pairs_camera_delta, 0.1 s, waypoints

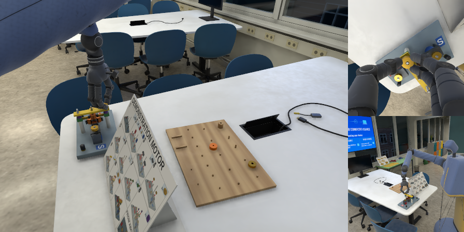R -295 -56 984, 1 83 56, -31 53 -79, 15, tips 0 -19 175, 15 18 177, -15 19 177. Base. Camera 650, -1 -83 -56

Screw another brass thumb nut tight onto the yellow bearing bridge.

position x=+0 y=-1 z=-1 rotation rx=+0.7 ry=+26.9 rz=+18.2 grip=-14 thumb thumb_x=+0 thumb_y=+23 thumb_z=-11 index index_x=+0 index_y=-16 index_z=-6 middle middle_x=+0 middle_y=-19 middle_z=-7 | base forward=+0 left=+0 turn_left=+0.1
